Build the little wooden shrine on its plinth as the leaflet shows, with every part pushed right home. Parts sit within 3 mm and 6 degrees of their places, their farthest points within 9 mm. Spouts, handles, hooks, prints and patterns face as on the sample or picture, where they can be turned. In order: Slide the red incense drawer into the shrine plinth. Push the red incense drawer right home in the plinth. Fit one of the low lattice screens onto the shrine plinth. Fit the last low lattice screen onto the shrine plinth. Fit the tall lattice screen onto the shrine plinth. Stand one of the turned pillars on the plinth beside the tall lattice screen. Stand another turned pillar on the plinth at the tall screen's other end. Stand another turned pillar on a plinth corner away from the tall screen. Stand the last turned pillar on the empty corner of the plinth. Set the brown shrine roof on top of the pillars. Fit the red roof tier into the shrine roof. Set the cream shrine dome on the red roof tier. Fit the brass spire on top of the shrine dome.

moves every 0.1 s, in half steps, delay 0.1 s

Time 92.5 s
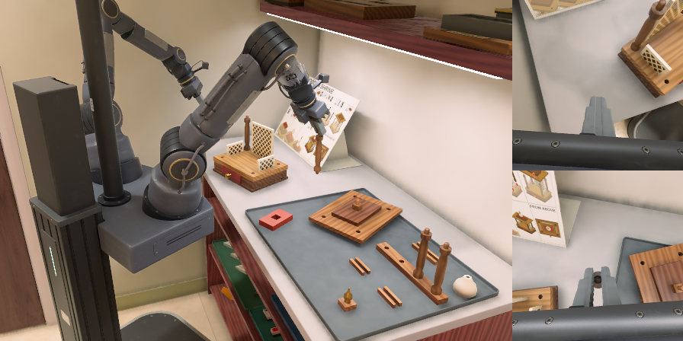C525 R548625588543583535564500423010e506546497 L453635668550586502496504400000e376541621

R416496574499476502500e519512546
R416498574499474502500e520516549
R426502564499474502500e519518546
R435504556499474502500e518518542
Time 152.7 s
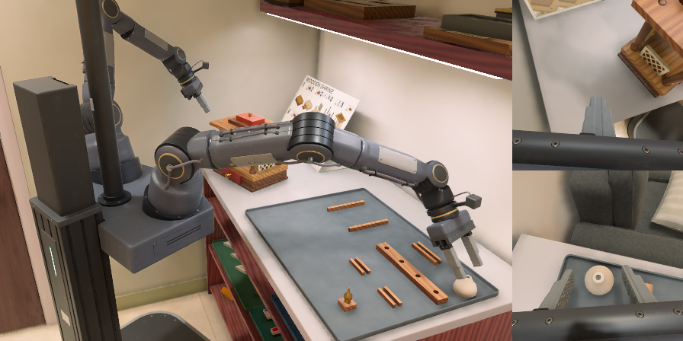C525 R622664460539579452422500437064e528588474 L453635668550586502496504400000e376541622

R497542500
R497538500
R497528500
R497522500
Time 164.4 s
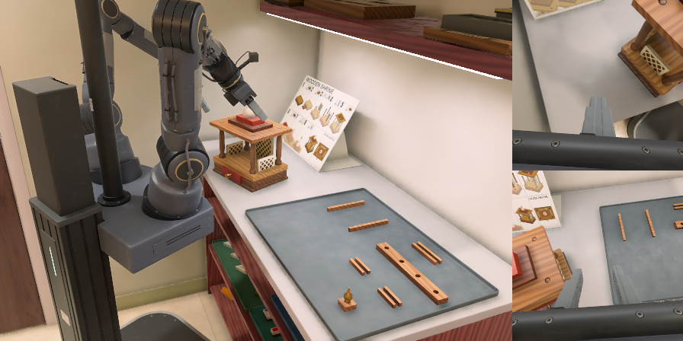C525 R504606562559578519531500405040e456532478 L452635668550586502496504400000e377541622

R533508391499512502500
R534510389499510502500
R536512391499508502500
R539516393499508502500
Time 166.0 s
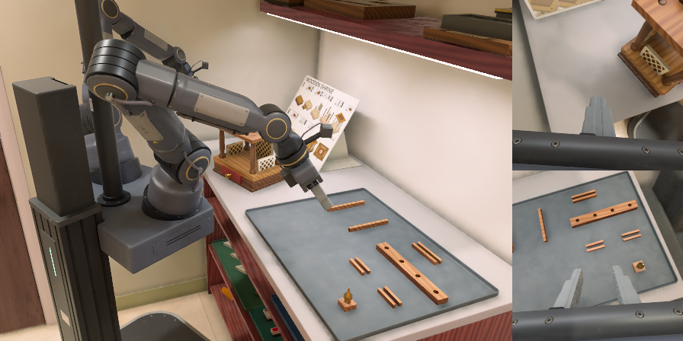C525 R539628473554583510516501401040e437549452 L453635668550586502496504400000e377541622

R535550423496506502500
R532554431498506503500
R525558443498506503500e551516481
R519558457496506502500
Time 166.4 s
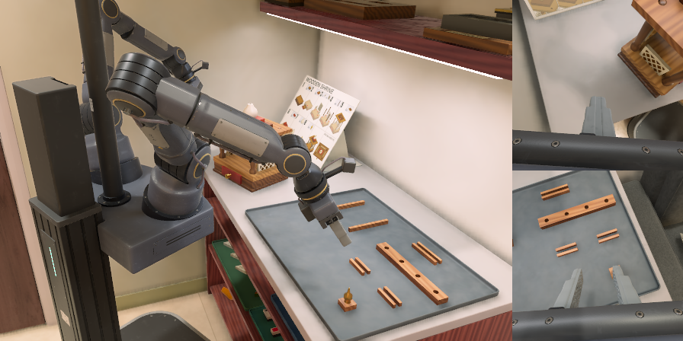C525 R547640456552585508512501401040e448554445 L453635668550586502496504400000e377541622

R515560468
R510562477
R504552485500502500500
R499536494
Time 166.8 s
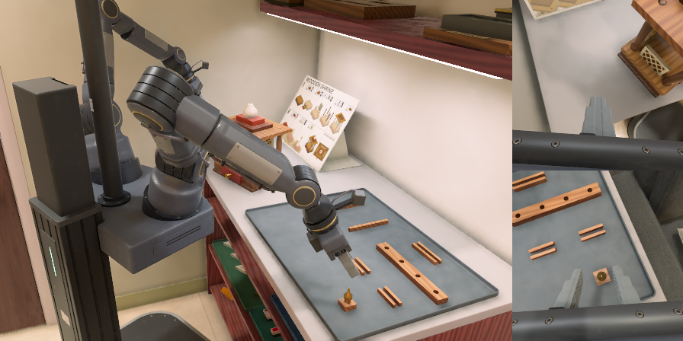C525 R551654449551586505510500400040e457558441 L453635668550586502496504400000e377541622

R498516499
hold
hold
hold
hold
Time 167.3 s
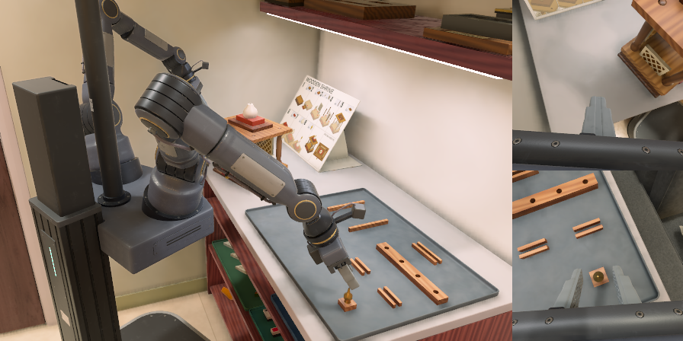C525 R551659448551586505509500400040e460560440 L453635668550586502496504400000e377541622

R499498502
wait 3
R497514500
R497530500
R497542500
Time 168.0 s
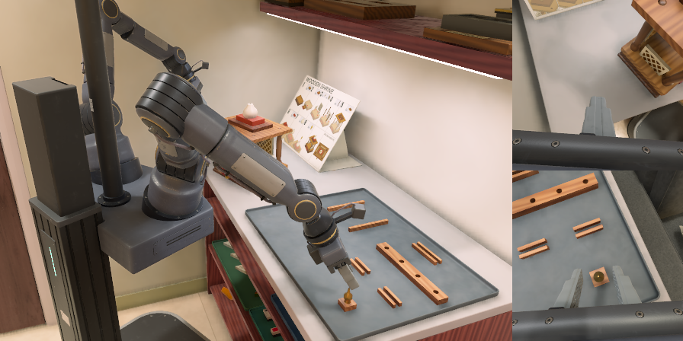C525 R551660448551586505509500400040e461560440 L453635668550586502496504400000e377541622

R498546499
R498542499
R498530499
R497516500
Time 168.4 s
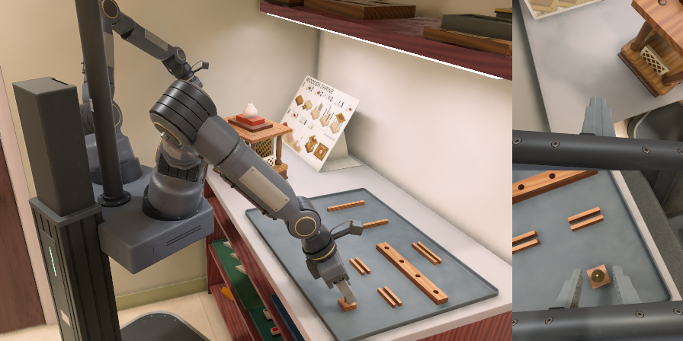C525 R551670448551586505509500400040e467563439 L453635668550586502496504400000e377541622

hold
hold
R498498499500500500460
hold
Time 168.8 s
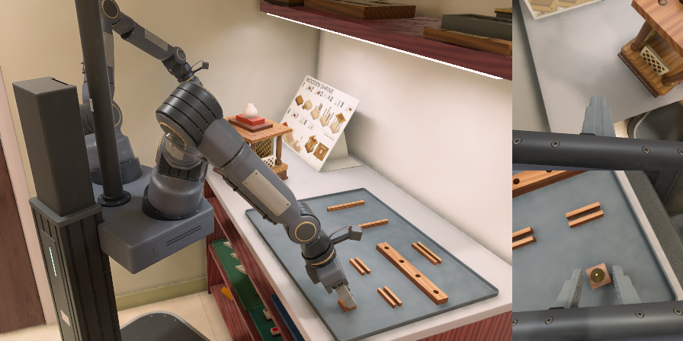C525 R551672448551586505509500400040e469564439 L453635668550586502496504400000e377541622

hold
hold
hold
hold
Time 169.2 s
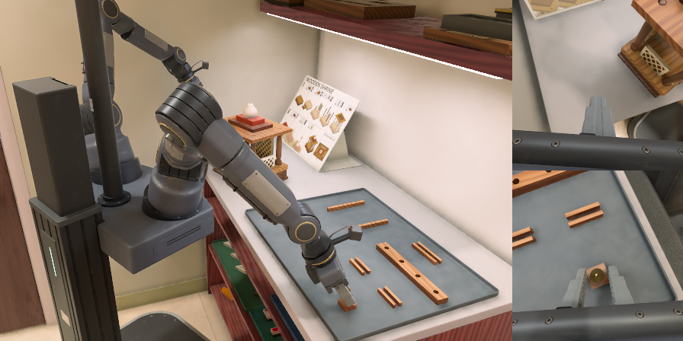C525 R551672448551586505509500400022e469564439 L453635668550586502496504400000e377541622

hold
hold
R499496502
R499484502e498486509
R498472499e488484508
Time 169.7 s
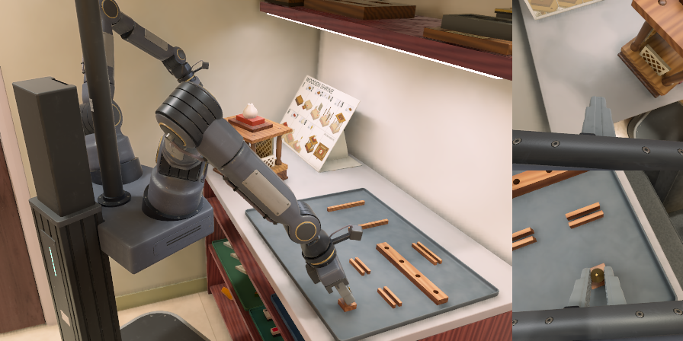C525 R551672449551586505509501400017e469564439 L453635668550586502496504400000e377541622

R498464499e475488503
R497466500e474492500
R497480500e484496500
R500492500e496500499
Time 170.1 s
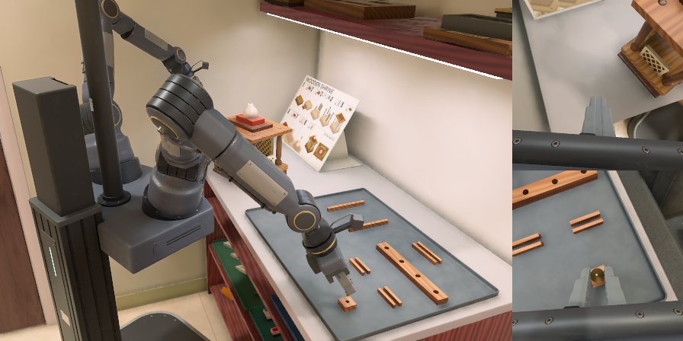C525 R551665448551586505509500400017e465561440 L453635668550586502496504400000e377541622

R500498500
hold
hold
hold
R497488508500498500500
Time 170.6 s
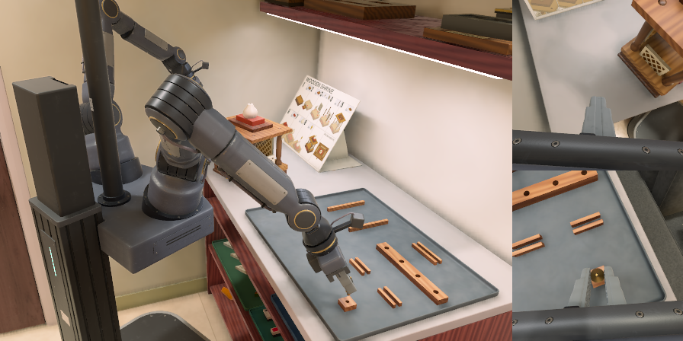C525 R551665448551586505509500400017e464561440 L453635668550586502496504400000e377541622

R494476521500496500500
R488462544498490499500
R484454569498484499500
R479452588501480498500
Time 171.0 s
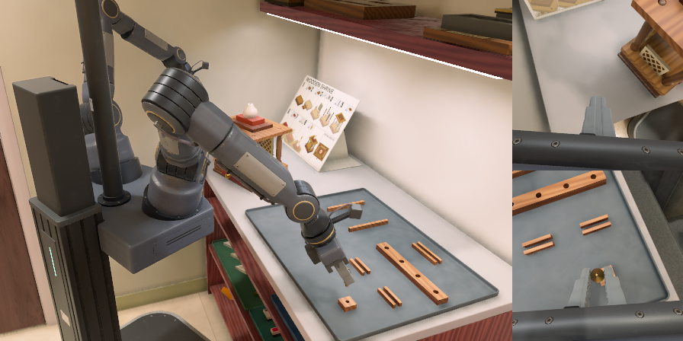C525 R550661452551586506511500401017e462557442 L453635668550586502496504400000e377541622

R477456597501478498500
R476458601501478498500
R476460604501480498500
R475464602501482498500
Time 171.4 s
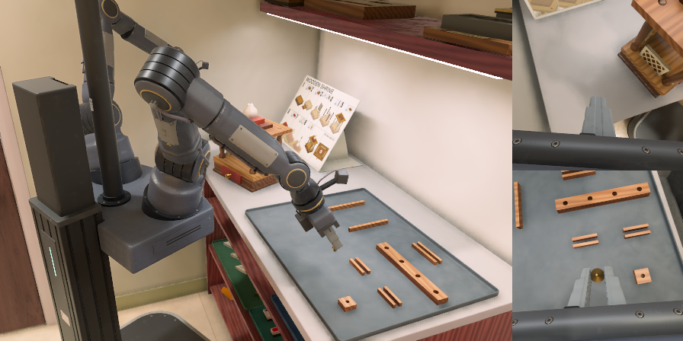C525 R545650474550585514528499404017e458550449 L453635668550586502496504400000e377541622

R475466602501482498500
R473468604503482500500
R473472604503484500500
R473472604502486497500
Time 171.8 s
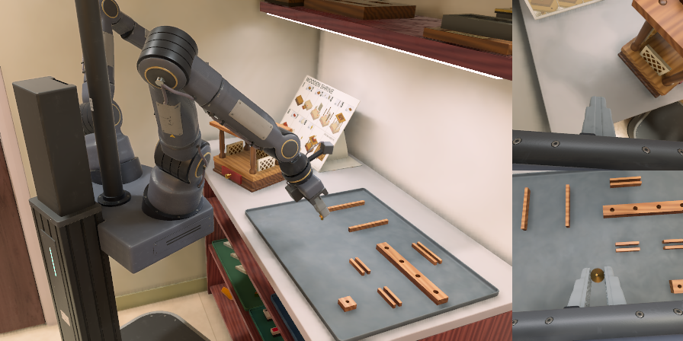C525 R540643497548585521541500409017e458543457 L453635668550586502496504400000e377541622

R473472601502486497500
R471472604501486498500
R469474606501486498500
R469474603503486500500
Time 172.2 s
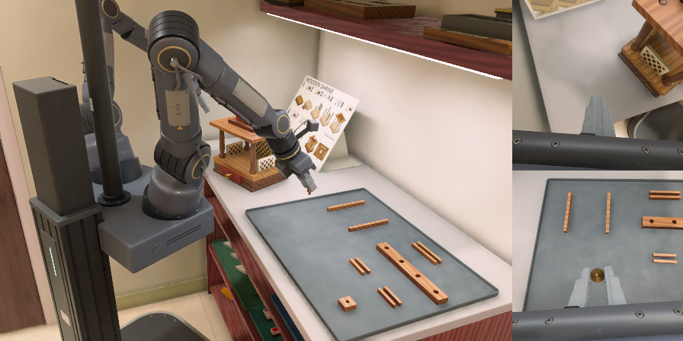C525 R534638519547584527550499413017e460537467 L453635668550586502496504400000e377541622

R469474603503486500500
R469472603501486498500
R467474602501488498500
R465472602503488500500
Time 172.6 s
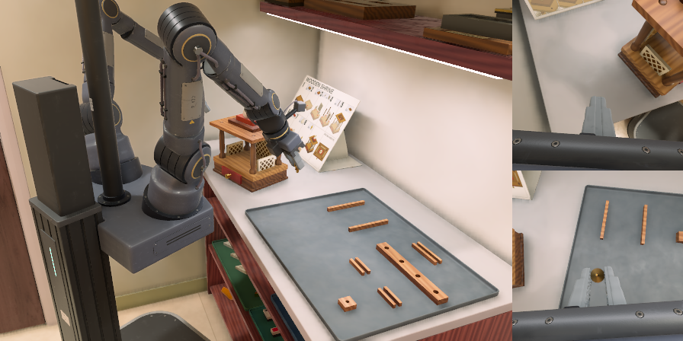C525 R528632542545584531558499419017e466535473 L453635668550586502496504400000e377541622

R464472599503488500500
R464470599500488500500
R463470598500488500500
R461468597502488501500
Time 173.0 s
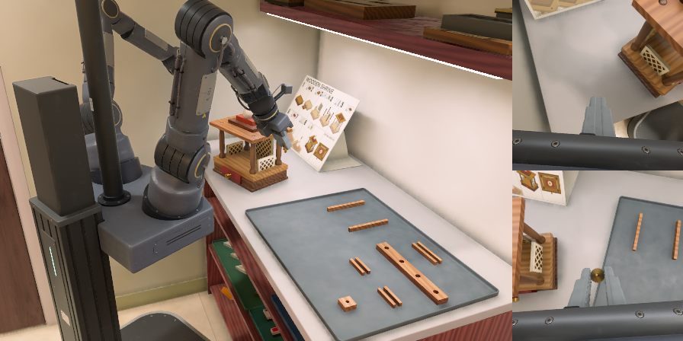C525 R520626565542584536565500424017e473532483 L453635668550586502496504400000e377541622

R458466597502486501500
R459464593500486500500
R459462593500486500500
R458458592500486500500
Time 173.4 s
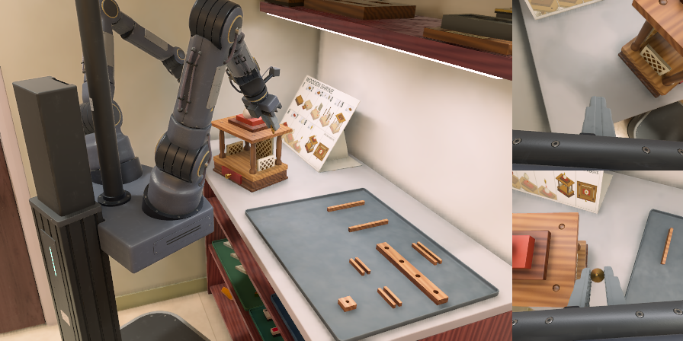C525 R511619586538584539572500431017e477531496 L453635668550586502496504400000e377541622

R455456589499486502500
R454456586499484502500
R454456583499484502500
R457462573499486502500
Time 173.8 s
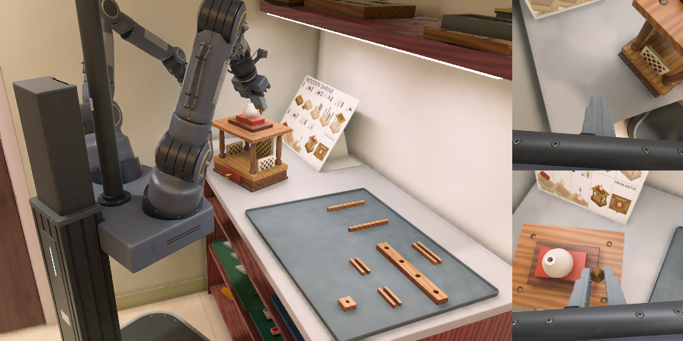C525 R502610606533585542579500439017e479531509 L453635668550586502496504400000e377541622

R464472558499486502500
R479490537
R488502518502496501500
R495504506
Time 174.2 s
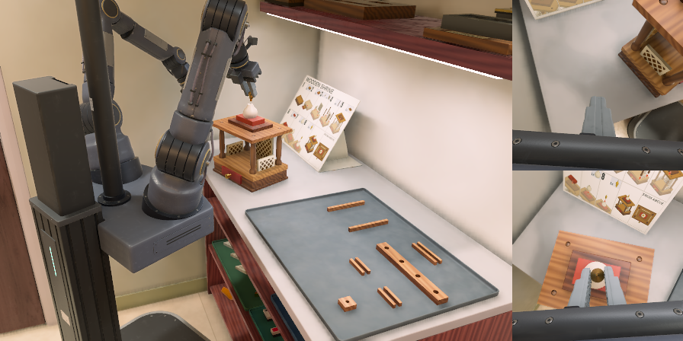C525 R494605619528586543585500447017e480532519 L453635668550586502496504400000e376541622

hold
hold
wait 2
R501500496
R501500493
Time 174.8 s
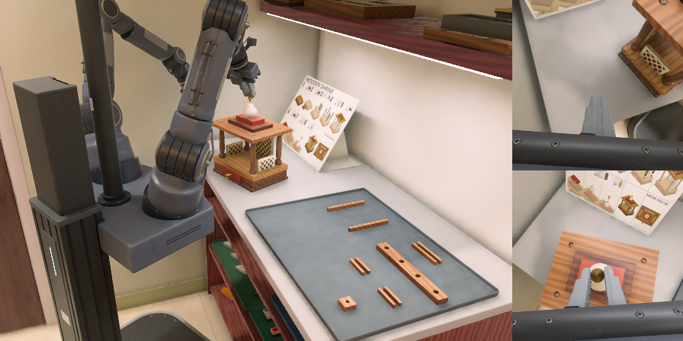C525 R494605621527586544585500447017e480532520 L453635668550586502496504400000e376541621

hold
hold
hold
R500502500
R500508500
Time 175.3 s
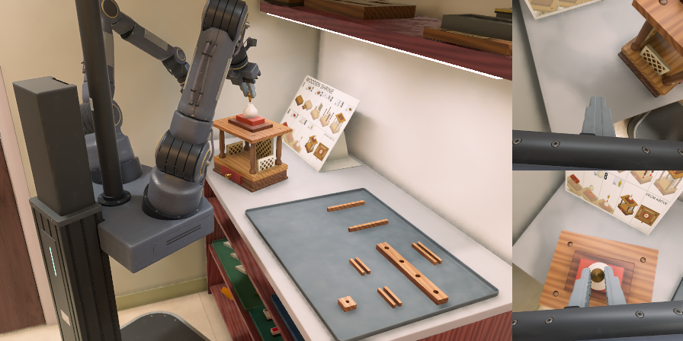C525 R494606620527586544585500447017e480532519 L453635668550586502496504400000e376541622

R501510498
R500512497
R500514497
R500518497
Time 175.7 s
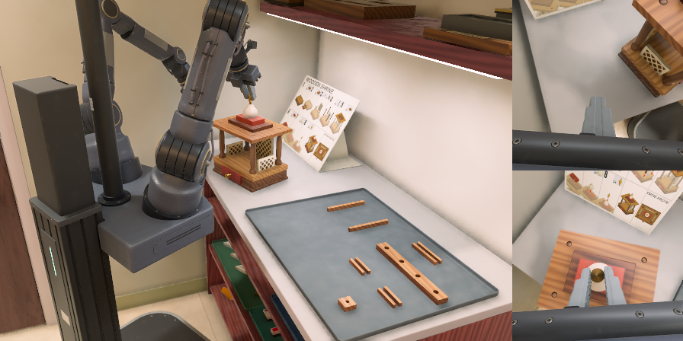C525 R494608620527586544585500447017e480532520 L453635668550586502496504400000e376541622

R501518496497500500500
R501516498
hold
hold
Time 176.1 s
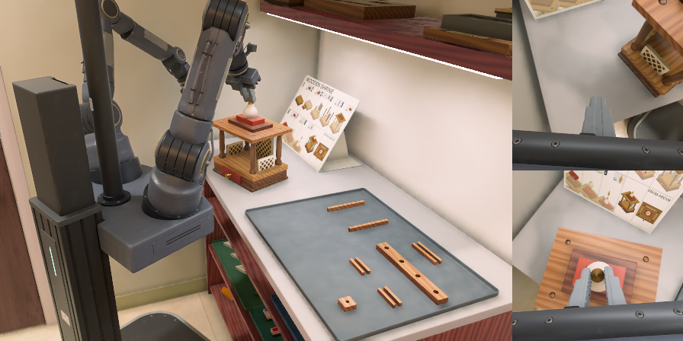C525 R494610620527586544585500447017e480532521 L452635668550586502496504400000e377541622

hold
hold
R501508496
R500500497500500500515
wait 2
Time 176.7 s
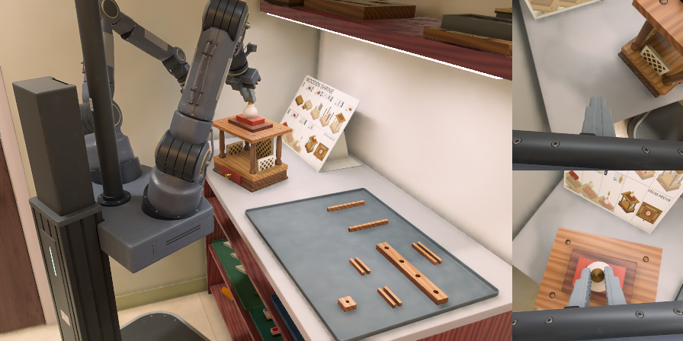C525 R494610620527586544585500447017e480533521 L453636668550586502496504400000e377541622

hold
R500498497
hold
R500494497
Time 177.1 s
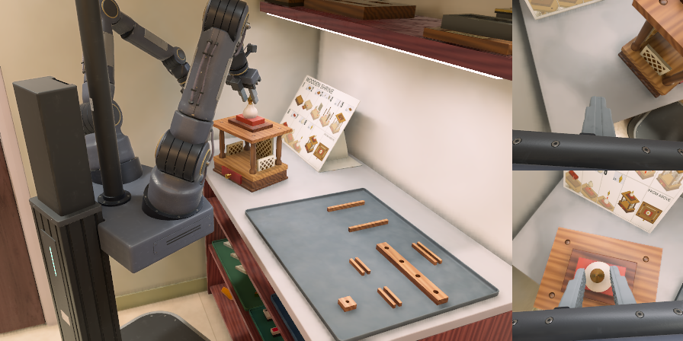C525 R494610620527586544585500447032e480533521 L453635668550586502496504400000e376541622

R500486497
R500474497
R499462494
R496452489500500500537
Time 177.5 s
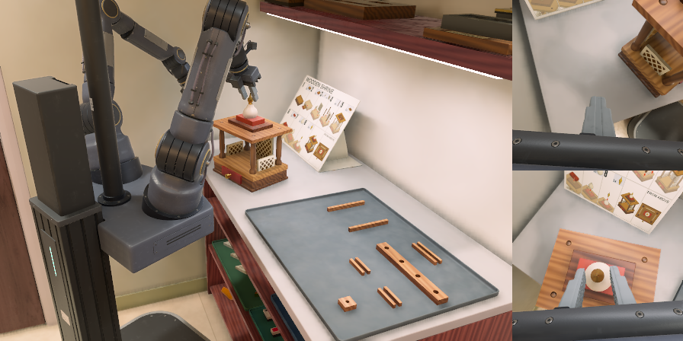C525 R494607620527586544585500447032e480532520 L453635668550586502496504400000e376541621

R487456464
R477466439
R471474418
R467478410
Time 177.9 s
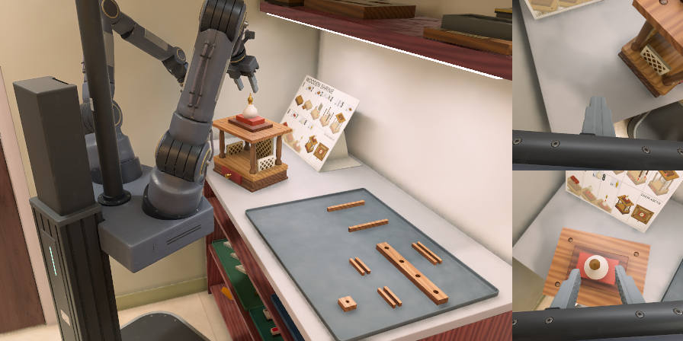C525 R492599613527586544585500447054e479531511 L453635668550586502496504400000e376541622

R470480412
R474482423
R481488444
R487492464
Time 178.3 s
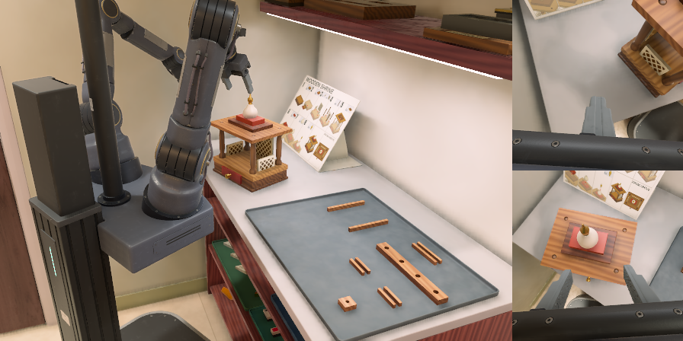C525 R485594595527585544585500447069e475531492 L453635668550586502496504400000e377541622

R494496482
hold
hold
hold
